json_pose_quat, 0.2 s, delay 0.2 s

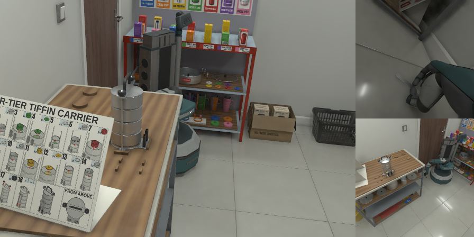R 16 -516 -4, -5 -6 -100, -6 -100 7, 1, tips 17 32 106, 19 53 108, 6 43 67. Base. Camera 1590 -1947 1620, -54 71 -45, 78 63 6
{"arm": {"position": [0.016, -0.516, -0.004], "rotation": [0.032, 0.999, -0.030, -0.022], "gripper": 0.001, "thumb": [0.017, 0.032, 0.106], "index": [0.019, 0.053, 0.108], "middle": [0.006, 0.043, 0.067]}, "base": [0.000, 0.000, 0.000]}

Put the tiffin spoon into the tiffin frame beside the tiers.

{"arm": {"position": [0.015, -0.517, 0.011], "rotation": [0.033, 0.999, -0.031, -0.022], "gripper": 0.000, "thumb": [0.018, 0.032, 0.105], "index": [0.019, 0.050, 0.106], "middle": [0.006, 0.043, 0.065]}, "base": [0.000, 0.000, -0.001]}
